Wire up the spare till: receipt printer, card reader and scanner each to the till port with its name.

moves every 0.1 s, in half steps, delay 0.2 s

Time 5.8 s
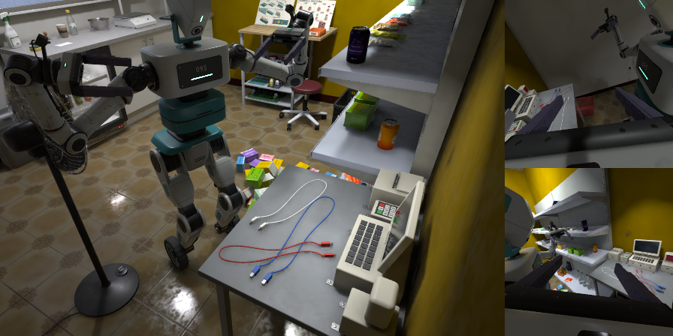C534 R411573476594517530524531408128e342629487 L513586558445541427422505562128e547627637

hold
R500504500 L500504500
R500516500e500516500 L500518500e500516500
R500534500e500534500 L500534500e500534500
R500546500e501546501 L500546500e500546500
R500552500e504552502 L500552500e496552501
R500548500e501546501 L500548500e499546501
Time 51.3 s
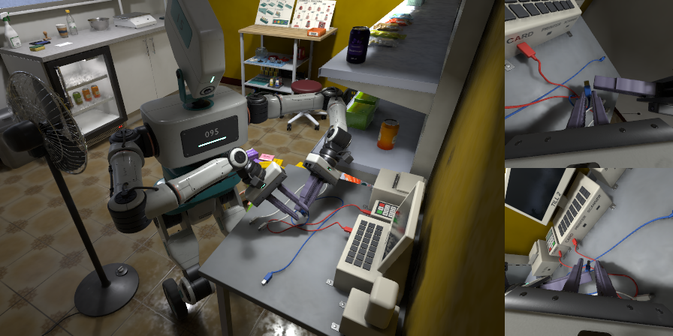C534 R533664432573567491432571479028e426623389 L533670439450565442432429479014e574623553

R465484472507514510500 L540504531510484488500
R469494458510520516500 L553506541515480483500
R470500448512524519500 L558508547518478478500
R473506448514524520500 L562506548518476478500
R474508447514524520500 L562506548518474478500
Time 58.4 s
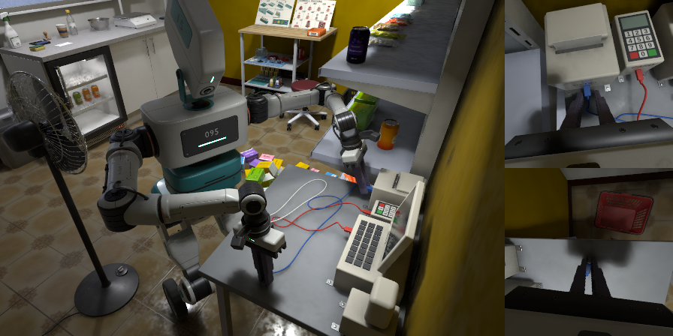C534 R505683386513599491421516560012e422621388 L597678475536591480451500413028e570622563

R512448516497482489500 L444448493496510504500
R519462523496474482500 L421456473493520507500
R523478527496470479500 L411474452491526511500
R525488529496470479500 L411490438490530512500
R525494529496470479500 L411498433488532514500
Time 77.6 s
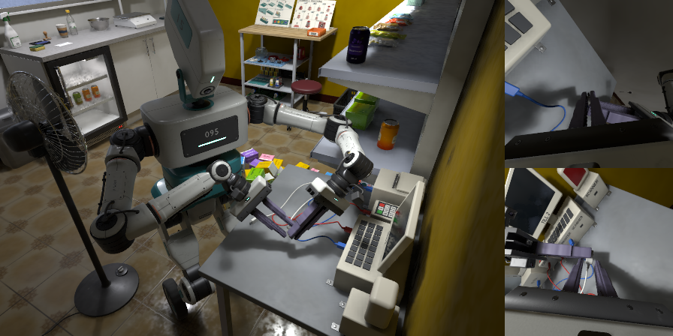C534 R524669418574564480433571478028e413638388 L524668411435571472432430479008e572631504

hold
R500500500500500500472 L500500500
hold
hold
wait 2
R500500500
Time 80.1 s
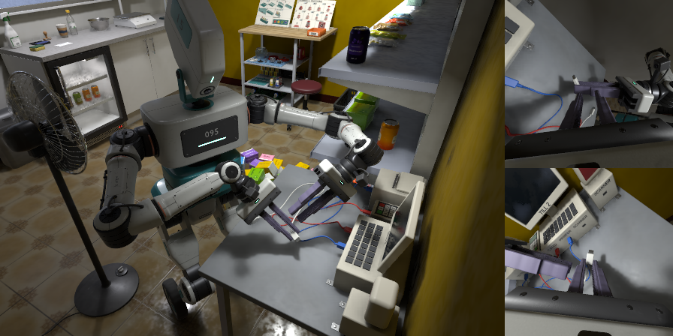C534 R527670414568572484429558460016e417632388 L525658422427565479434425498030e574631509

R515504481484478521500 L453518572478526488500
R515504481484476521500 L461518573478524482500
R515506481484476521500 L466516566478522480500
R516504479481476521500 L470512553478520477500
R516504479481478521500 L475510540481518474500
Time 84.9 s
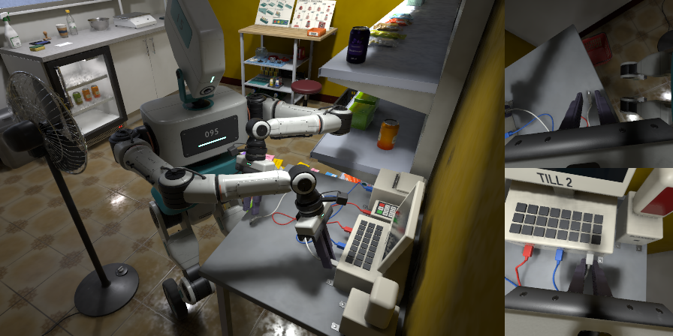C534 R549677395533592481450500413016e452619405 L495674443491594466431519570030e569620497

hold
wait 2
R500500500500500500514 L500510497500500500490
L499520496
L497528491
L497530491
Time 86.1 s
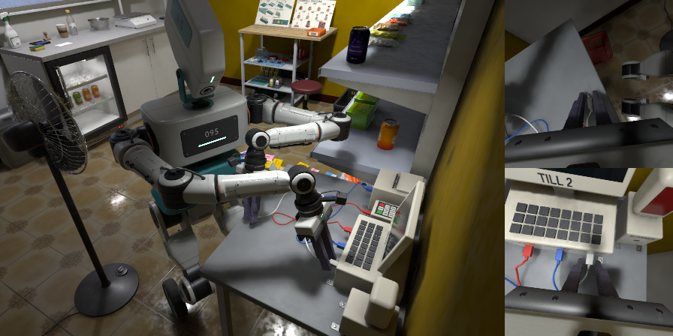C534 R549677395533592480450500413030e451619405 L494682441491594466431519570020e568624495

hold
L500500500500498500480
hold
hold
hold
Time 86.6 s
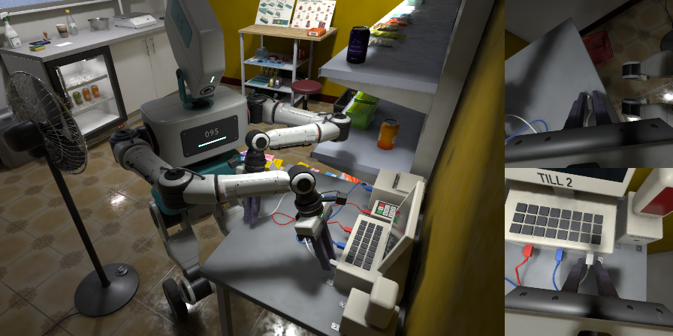C534 R549677395533592480450500413030e451619405 L494682441491594466431519570020e568625495

hold
hold
hold
hold
R486480508501500501500 L503476497500498503500
R471460513503500500500 L506452494501496507500
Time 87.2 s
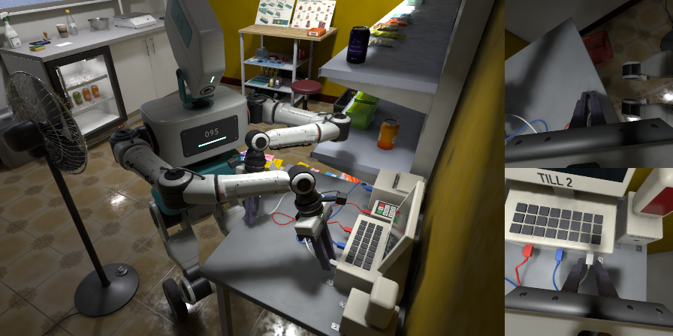C534 R549677395533592480450500413030e451619405 L494682441491594466431519569008e568625495

R460450507504502493500 L513450488505490517500
R455456499509502483500 L520464481508482526500
R449472490513504476500 L525480477508478528500
R444490487518508475497 L525490477508478528500
R435496496519510476500 L523496475508478528500
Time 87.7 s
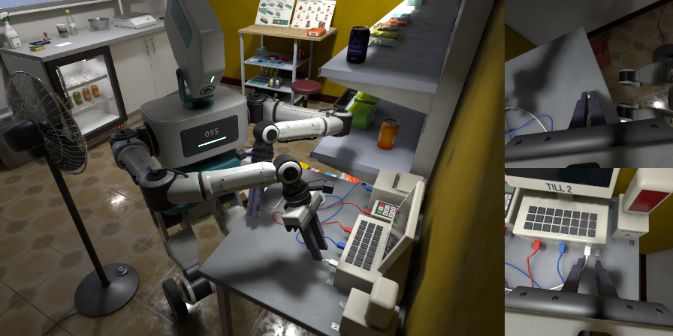C534 R541668396539591483450505414030e441615397 L497673438482593468424508564008e571623500

R429494507520512478500 L525498474508478528500
R428490514522516479500 L523496472506478527500
R430488519523518481500 L522496471506476527500
R437488527523518484500 L521498469508474526500
R445488530522520485500 L522498468506474524500
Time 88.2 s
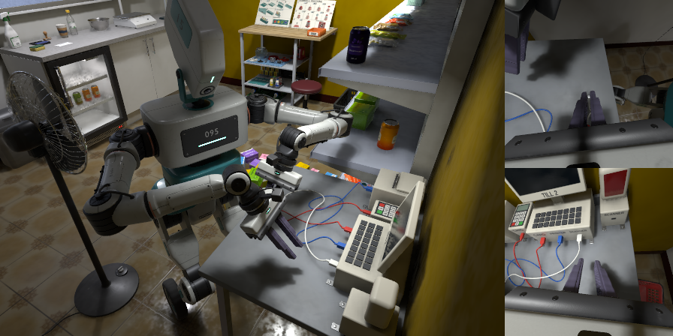C534 R523665396557582492445531423027e412622386 L504671431464588469413481546008e574629509

R454488533523520486500 L519498465505474523500
R465490533522520488500 L518498464505472523500
R484502526516516490500 L517498462505472523500
R501514518511512495500 L518496464505470523500
R505514509507506496500 L516498465505470523500e501506507
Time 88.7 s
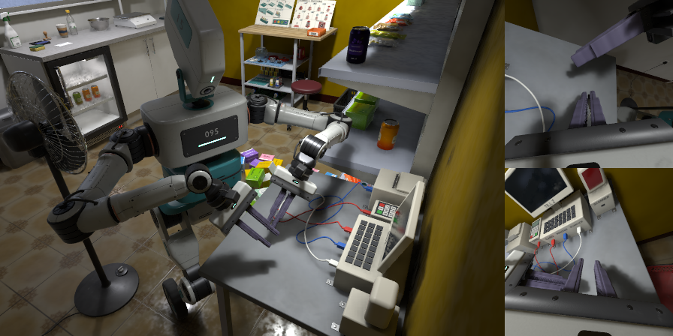C534 R509662404568573496438554443027e393627386 L509671422452580464412458523008e574633512

R506508503 L516496465504470521500
L515496466501470521500
L514496468501470521500
L513496471501468521500
L512494472501468518500
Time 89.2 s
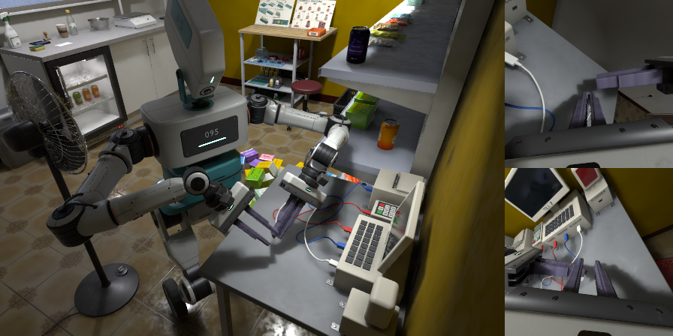C534 R510664406570571496437559449027e392630386 L513670413448571453420440497008e574636514

L511494473501468518500
L511496473499468520500
L512496475498468518500
L512494475500470517500
L509494478501474516500
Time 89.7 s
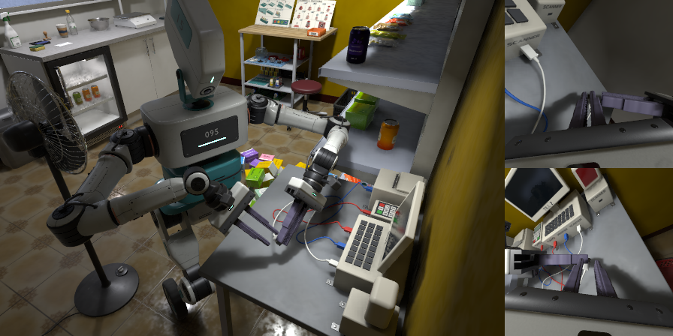C534 R510664406570571496437559449027e392630386 L517669405452562438438426475008e574638517

L508496482500480511500
L504498490498488507500
L502500496
L501500499500498500500
hold
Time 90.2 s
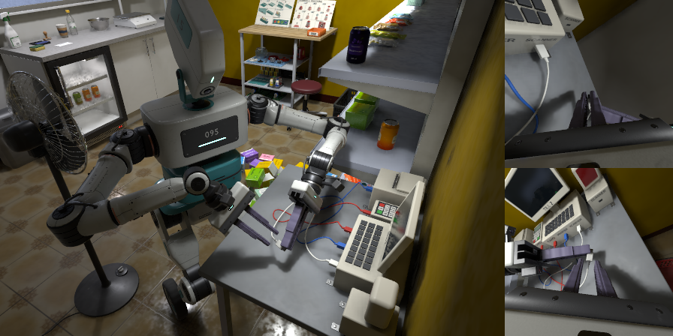C534 R510664406570571496437559449027e392630386 L519667400459556428454419464008e574640518

hold
hold
R510512499
R520522498
R523524498e521502499 L500500500501500501500
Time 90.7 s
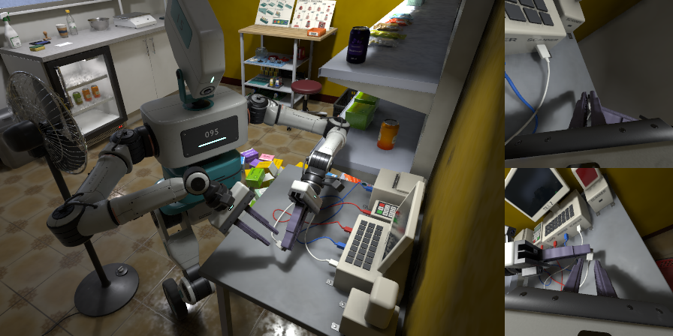C534 R510664406570571496437559449027e392630386 L519668400459556428454419463008e574640518

R521520499e518502499
R514514498 L500500500
R508510500
hold
hold
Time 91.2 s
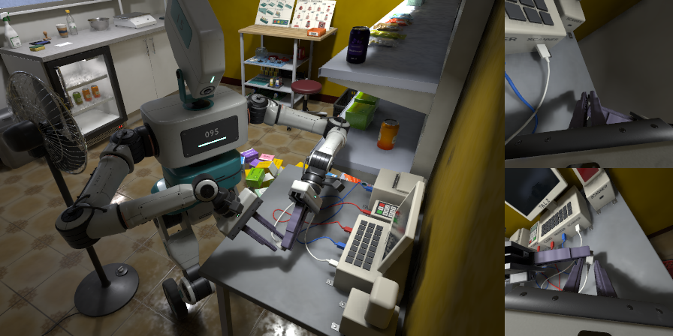C534 R515669406570571496437559449027e397631386 L519667400459556428455419463008e574640517

hold
R500502500500500500473
hold
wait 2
R501500499
hold
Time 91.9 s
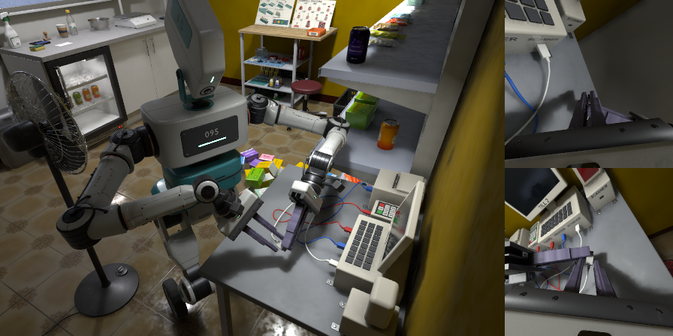C534 R515670406570571496437559449017e397632386 L519668400459556428455419463008e574640517

hold
hold
L499500501500500500516
hold
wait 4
L506496506
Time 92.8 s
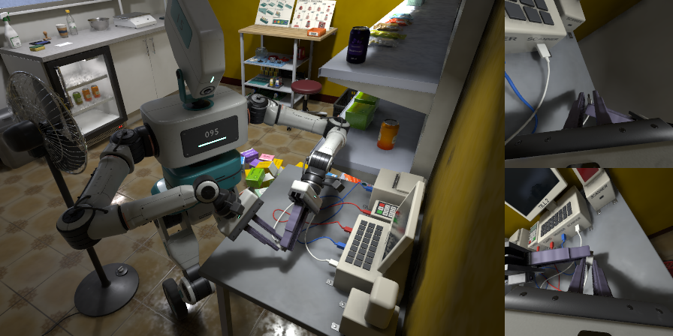C534 R515670405570571496437559449016e397632386 L519668400459556428455419463024e574640517

L512488513
L522476526
L530466538
R504500493497498503500 L534466542500500497500
R512502480491494508500 L534476542504500493500
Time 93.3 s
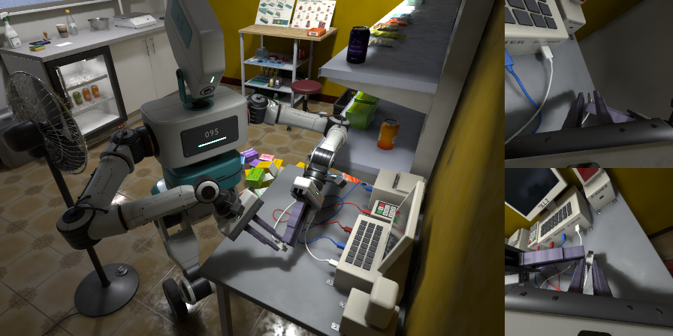C534 R516670405570571496437559449016e397632386 L522665403459556428455419463024e575638521

R519504465486488514500 L540492545510498485500
R527506453480484516500 L544502549515494478500
R530506444478484518500 L547508552516492474500e504464527
R531504443478484518500 L547512552518494472500
R531504443477484516500 L545514551519494471500
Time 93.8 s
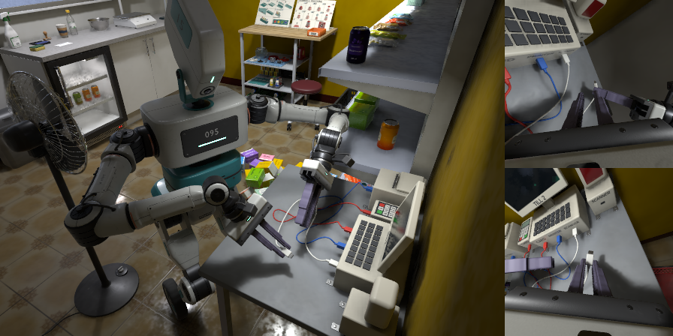C534 R519671398564577494437548439016e404629386 L532660415467564431447427457024e577632532

R531506443475484518500 L545516548519494471500
R530504441475484518500 L545514548518492472500
R531504440477484519500 L545514551518492472500
R537508437478484518500 L544514549519492471500
R547514436477484516500 L544514549521494472500
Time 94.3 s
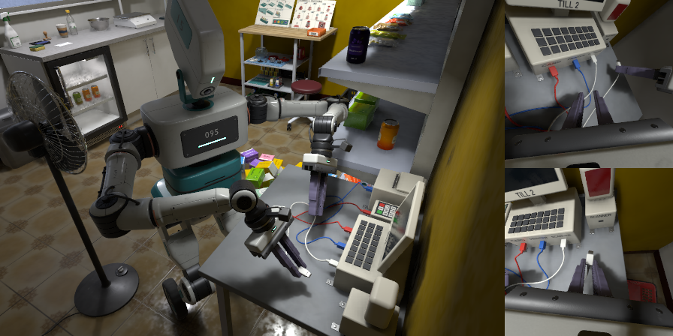C534 R528672383551585487442522421016e419623388 L544663429491581442434451443024e577626537

R550520442481488512500 L539510543518494475500
R548520455489494505500 L530508535512496480500
R536518471493498501500 L519504520507498487500
R520510486 L508502509
hold
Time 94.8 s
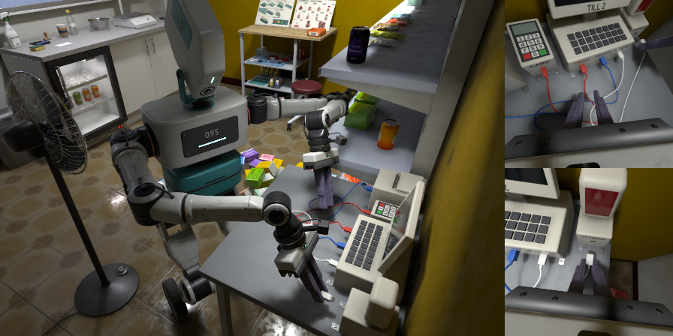C534 R540676368542588479451502413016e438622395 L555666441514588455429477433024e577623538

R501500499
hold
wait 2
R501500501
R503500500
R506500497
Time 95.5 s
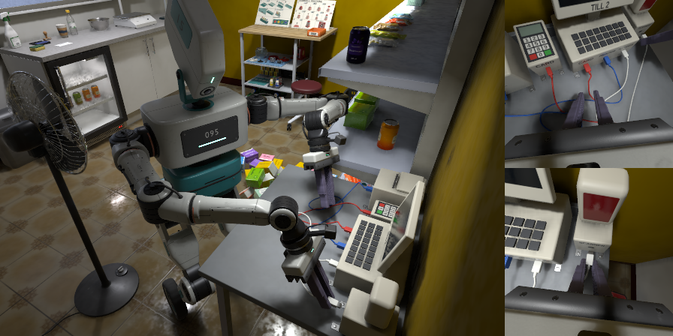C534 R543678366542588477451500413016e441623397 L556667442516588456429479432024e577623538

R509500495
R510500493
R511500495
R510500496
R510500493
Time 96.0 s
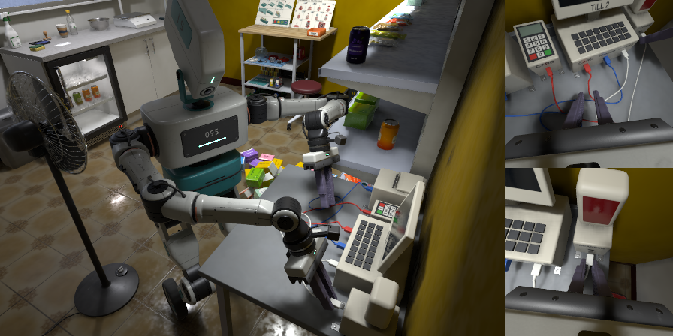C534 R544678365542588477451501413016e443623398 L556667442516588456429479432024e577623538

R512500492
R514500492
R516500490
R520500489
R519500491
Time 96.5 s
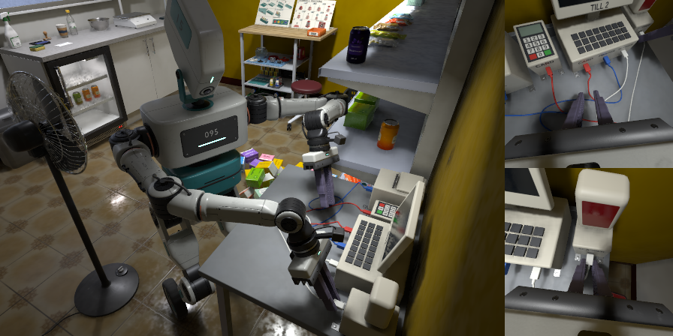C534 R546678364541588478451501413016e447622401 L556666442516588456429479433024e577623538

R522500488
R526500487
R503504497499500499500
R504502499
hold
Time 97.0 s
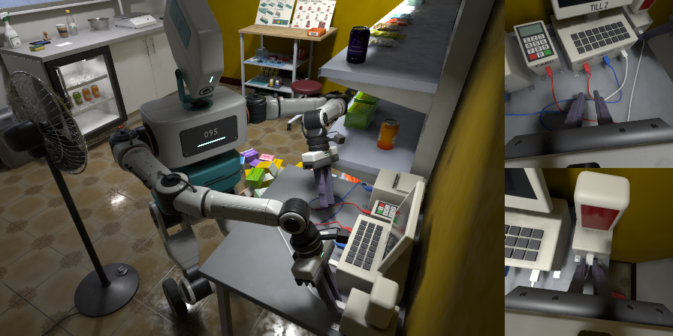C534 R547678364539589479451501413016e450622404 L555666443517588456429480433024e577623538

R507502499500500497500
hold
hold
R503500500497500497500
R500500503
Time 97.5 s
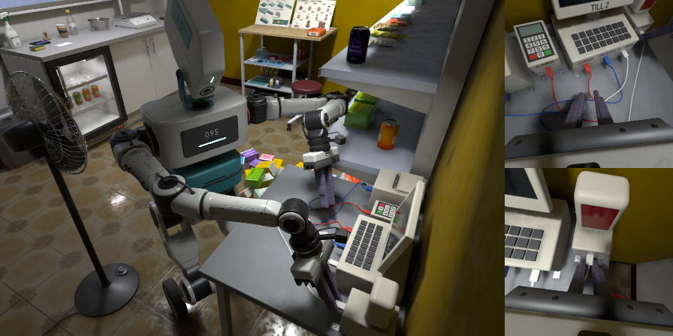C534 R547678364540589478451501413016e448622402 L556667442516588456429479432024e577623538

R498500504
hold
hold
R500500500500500500500
hold
hold
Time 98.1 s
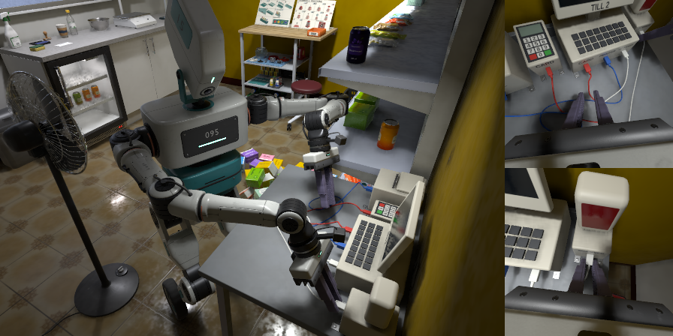C534 R547678364542588477451500413016e446623400 L556667442516588456429479432024e577623538

hold
R499500501500500500514
hold
hold
hold
R499498499 L500500500500500500536
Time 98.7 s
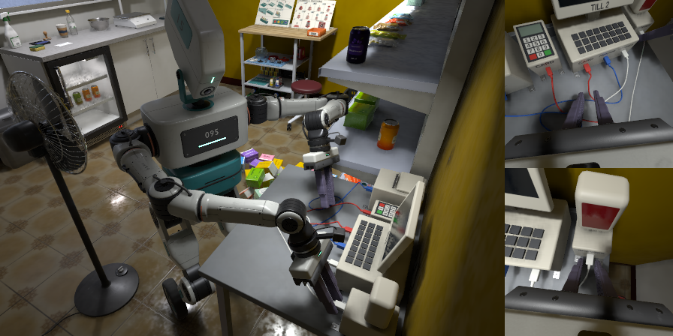C534 R547678364542588477451500413030e446623400 L556667442516588456429479432024e577623538

R489484505 L497494514506500497500
R474464516 L493484534510498493500
R454450524501500501500 L490474554514496492500
R438444534503500503530 L490470565519496491500
R428452541504502504500 L491472561520496489500
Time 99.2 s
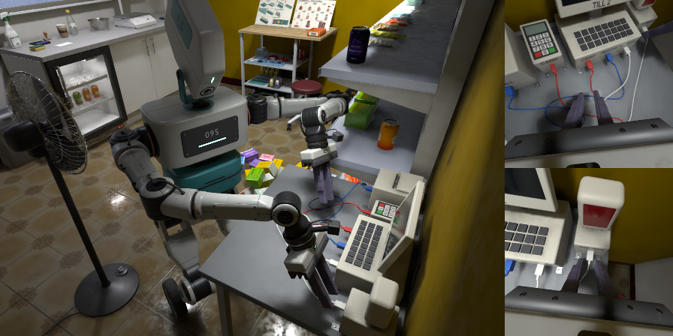C534 R543673366542588476451500413030e442621398 L555664447519590461429485431032e577622538

R421464545504506507500 L493476551516496490500
R417472546505506509500 L495486532511498495500
R417474549505506509500 L498494516
R427478542505504509500
R443484532504504507500
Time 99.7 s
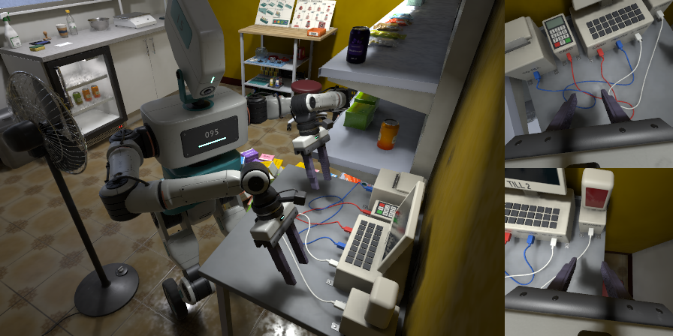C534 R522662377537590477448500415060e425614390 L553659460527593473431499428060e577618537

R464490520
R483496511
hold
hold
R500500500501500501500
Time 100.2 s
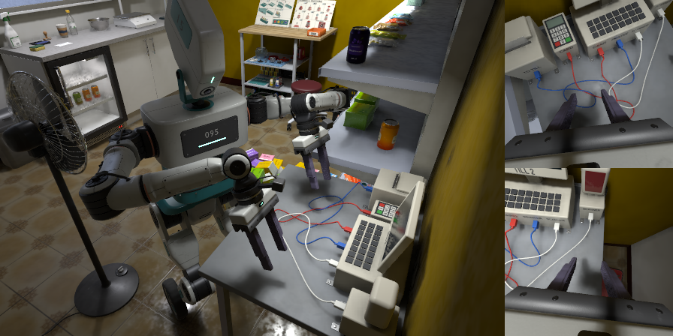C534 R511658383533592478446500416060e415611388 L553658460527593474431499428060e577617537

hold
hold
hold
hold
hold
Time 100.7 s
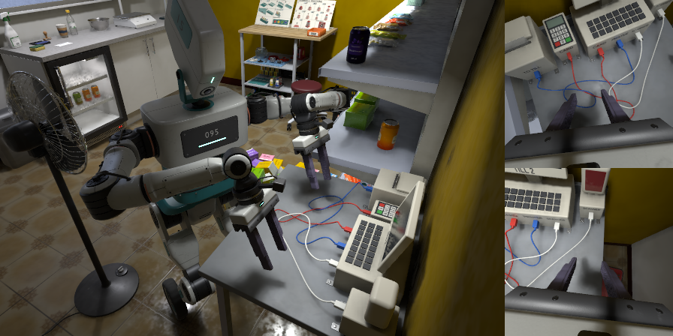C534 R511658383533592478446500416060e416611388 L553658460527593474431499428060e577617537

hold
hold
hold
hold
hold
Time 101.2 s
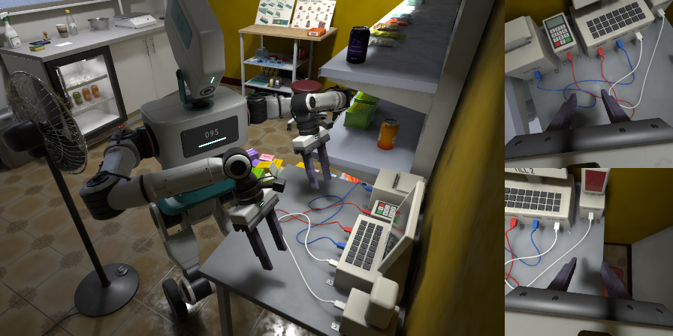C534 R511658383533592478446500416060e416611388 L553658460527593474431499428060e577617537

done
